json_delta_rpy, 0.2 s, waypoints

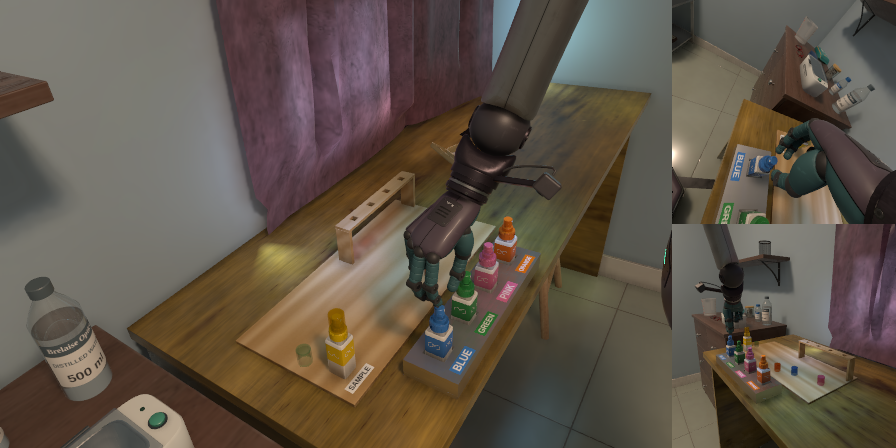R 401 128 151, 0 -1 -100, 34 94 -1, 23, tips 15 28 124, 24 66 125, 6 66 125, -10 40 66, -21 39 60. Base. Camera 157 647 635, 54 -65 -54, -81 -59 -9

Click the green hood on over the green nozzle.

{"arm": {"position": {"x": 0.3, "y": 9.9, "z": -4.8}, "rotation": {"roll": 0.2, "pitch": -0.1, "yaw": 0.8}, "thumb": {"thumb_x": 0.0, "thumb_y": 0.1, "thumb_z": 0.0}, "index": {"index_x": 0.0, "index_y": 0.4, "index_z": 0.1}, "middle": {"middle_x": 0.0, "middle_y": -0.1, "middle_z": 0.0}, "little": {"little_x": 0.1, "little_y": 0.0, "little_z": 0.1}}, "base": {"forward": 0.4, "left": 0.2, "turn_left": 0.0}}
